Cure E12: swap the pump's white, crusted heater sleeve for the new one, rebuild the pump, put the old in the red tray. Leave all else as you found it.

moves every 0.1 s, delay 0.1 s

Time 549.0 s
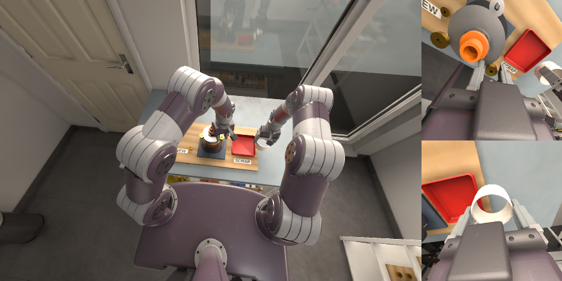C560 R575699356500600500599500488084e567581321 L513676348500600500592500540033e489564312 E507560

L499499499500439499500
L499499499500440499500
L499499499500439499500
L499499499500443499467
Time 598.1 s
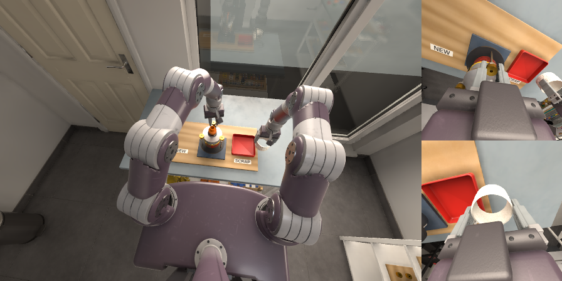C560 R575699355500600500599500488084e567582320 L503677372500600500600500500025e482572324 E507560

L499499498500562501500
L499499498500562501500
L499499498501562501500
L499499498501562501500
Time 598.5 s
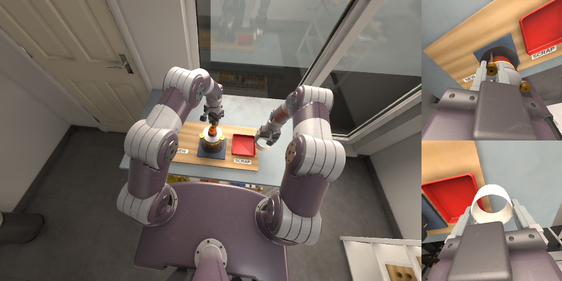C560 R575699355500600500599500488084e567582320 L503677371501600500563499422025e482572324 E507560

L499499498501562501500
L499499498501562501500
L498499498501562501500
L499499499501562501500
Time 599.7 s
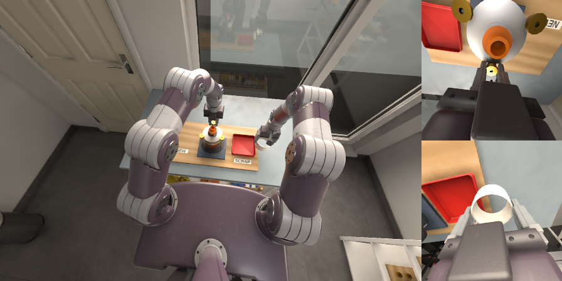C560 R575699355500600500599500488084e567582320 L503677371500600499402500517025e483572325 E507560

hold
L499499499500500500510
L499499499500500500508
hold
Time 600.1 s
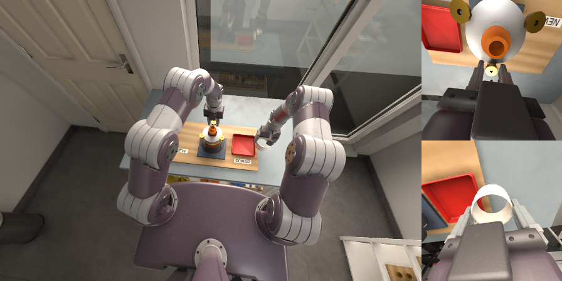C560 R575699355500600500599500488084e567582320 L503677371500600499402500518035e483572325 E507560

hold
L499499499501496500500
L499499499501476500500
L499499499500453499500
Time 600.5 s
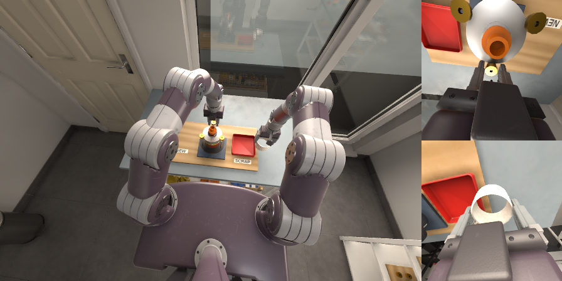C560 R575699355500600500599500488084e567582320 L503677372500600500401500513033e483572324 E507560

L499500499500440499500
L499500499500438499500
L500499498499438499500
L500498498499438499500
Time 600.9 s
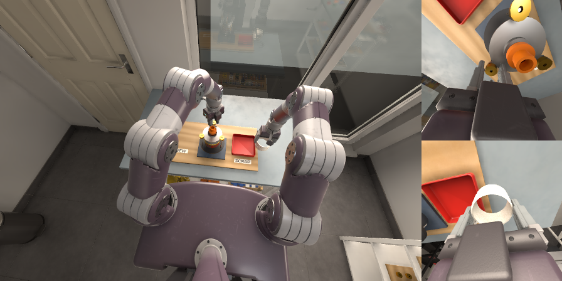C560 R575699355500600500599500488084e567582320 L503677372500600500424500436033e483572324 E507560

L499499499499438500500
L499499499500439500500
L499499499500438500500
L499499499500438499500
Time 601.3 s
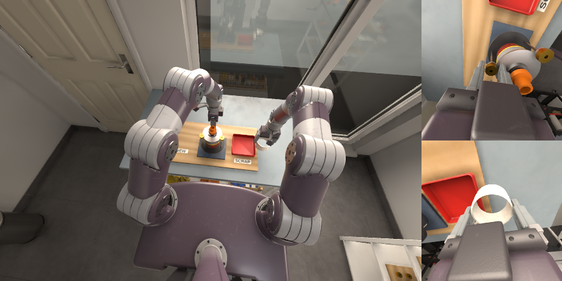C560 R575699355500600500599500488084e567582320 L503677371500600500502500400033e483572324 E507560

L499500499500438499500
L499499499499439499500
L499499499499438499500
L499499499500438500500
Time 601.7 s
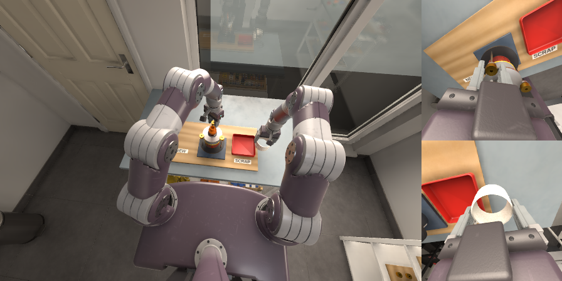C560 R575699355500600500599500488084e567582320 L503677372500600500578500438033e483572324 E507560

L499499499500438500500
L500499498500439499500
L499499499500438499500
L499499499500438499500
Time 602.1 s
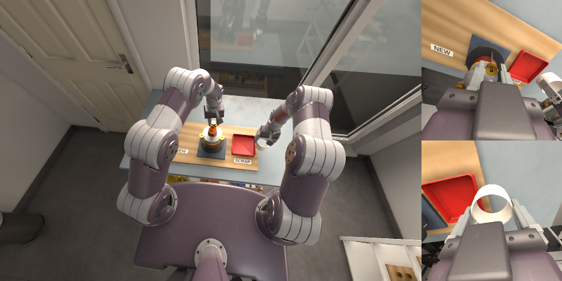C560 R575699355500600500599500488084e567582320 L503677371500600500598500521033e483572324 E507560

L499499499500438499500
L499499499500439499500
L499499499499438499500
L499499499499438499500
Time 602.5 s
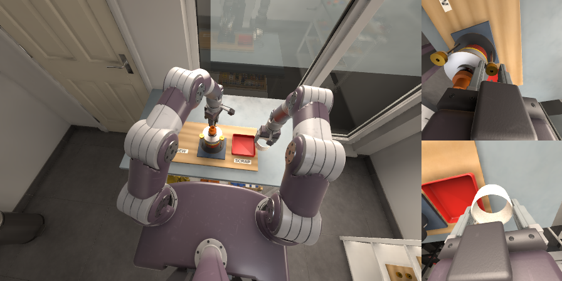C560 R575699355500600500599500488084e567582320 L503677372500600500545500589033e483572324 E507560

L500499499500438500500
L500499499500438500500
L499499499500439499500
L499499499500442499467
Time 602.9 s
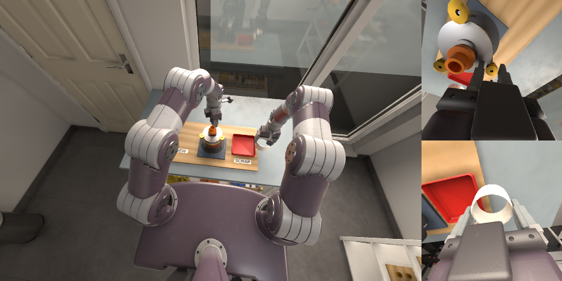C560 R575699355500600500599500488084e567582320 L503677372500600499459500591033e483572325 E507560

L499499499500463500500
hold
L499499499500498500500
L499499499500504500500
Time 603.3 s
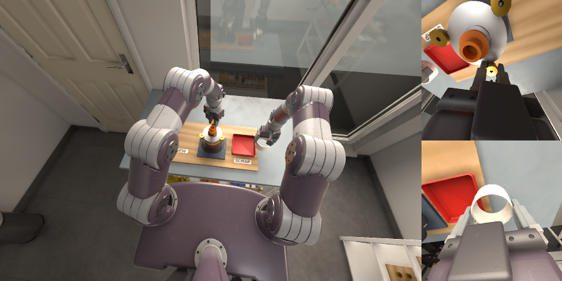C560 R575699356500600500599500488084e567582320 L503677372500600500424500565025e483572325 E507560

L499499499501523500500
L499499499501544500500
L499499499501556501500
L499499499501559501500
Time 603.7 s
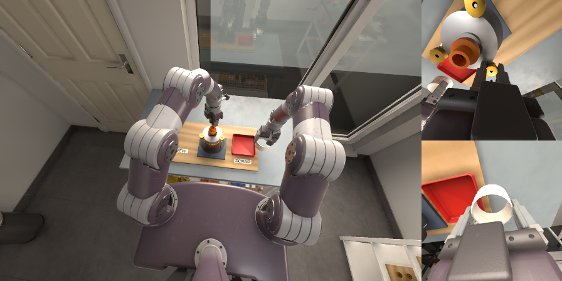C560 R575699355500600500599500488084e567582320 L503677371500600500457501590025e482572324 E507560

L499499499501559501500
L499499499501558501500
L499499498501558501500
L499499498501559500500
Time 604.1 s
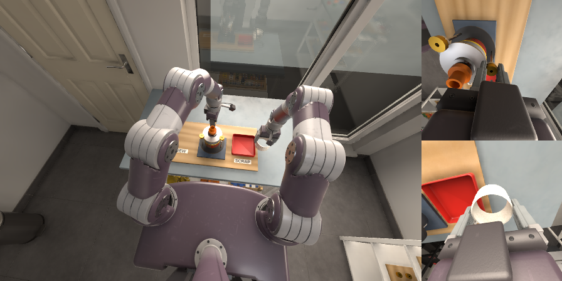C560 R575699355500600500599500488084e567582320 L503677372500600499538501592025e483572324 E507560

L499499498501559500500
L499499498501559500500
L499499498501558500500
L499499498501558500500
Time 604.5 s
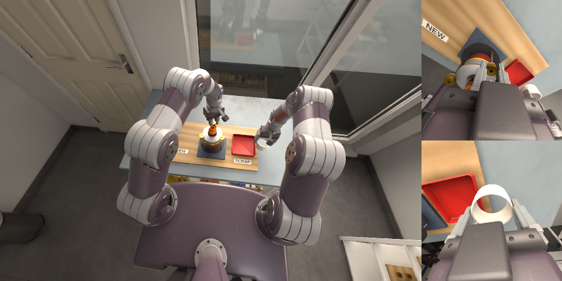C560 R575699355500600500599500488084e567582320 L503677371500600500594500533025e483572324 E507560

L499499498500559500500
L499499498500559500500
L499499498500558501500
L499499498501558501500
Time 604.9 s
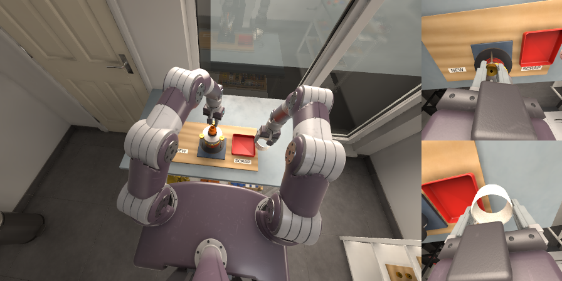C560 R575699355500600500599500488084e567582320 L503677372500600500588500452025e482572324 E507560

L499499498501559501500
L499499498501559501500
L499499498501558501500
L499499498501558501500
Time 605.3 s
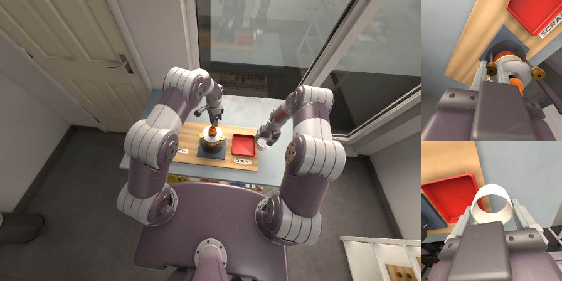C560 R575699355500600500599500488084e567582320 L503677371501600499523499403025e483572324 E507560

L499499498501559501500
L499499499501559501500
L499499499501559501500
L499499499501555500500
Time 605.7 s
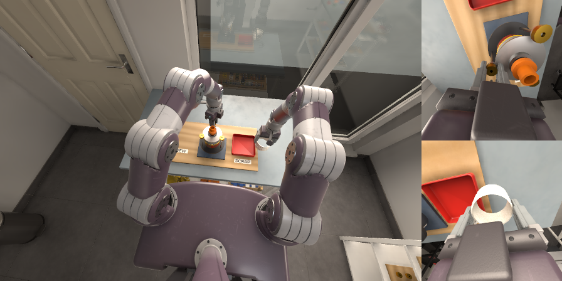C560 R575699355500600500599500488084e567582320 L503677371500600499443499418025e483572325 E507560

L499499499501535500500
L499499499501514500500
hold
hold
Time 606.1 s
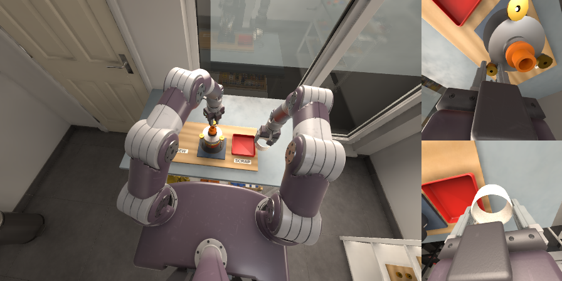C560 R575699355500600500599500488084e567582320 L503677371499600500415499448025e483572325 E507560

L499499499500512499500
L499499499500522499500
L499499499501517500500
L499499499501507500500
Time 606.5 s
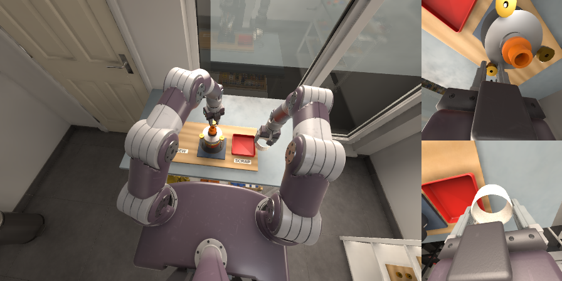C560 R575699355500600500599500488084e567582320 L503677371500600499407500464025e483572325 E507560

hold
hold
R485499501 L499499499500500500510
R469499503 L499499499500500500509
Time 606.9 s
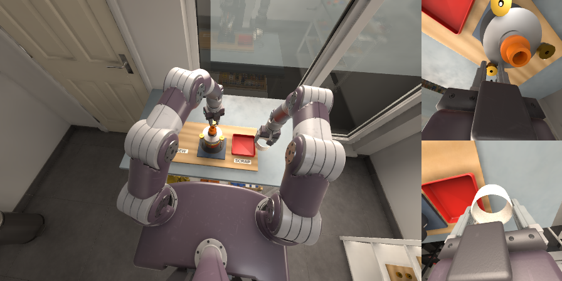C560 R575699356500600500599500488084e567582320 L503677372500600500406500467025e483572324 E507560

R453499504
R445499505 L498497499
R450500504 L498485498500499499500
R463500503 L497471496500495499500
